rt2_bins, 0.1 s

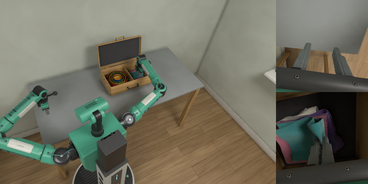R 507 -723 869, 1 0 -100, -99 15 -1, 3. L 478 184 982, 0 -1 -100, -98 21 0, 44. Base. Camera -577 311 2293, 48 -46 -75, -60 -79 11

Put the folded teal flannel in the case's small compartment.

0 126 128 127 127 126 128 224 128 128 128 128 128 128 154 128 128 128
